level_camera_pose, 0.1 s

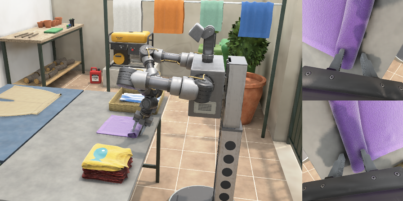R -39 895 1931, -36 93 2, -92 -36 18, 42. L -69 895 1747, -34 93 11, 92 36 -14, 42. Base. Camera 923, 1 37 93, 100 -1 0
R490724733464593502408464518042 L483724687466593511592536486042 B500500500

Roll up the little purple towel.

L483724687466593510592535486042
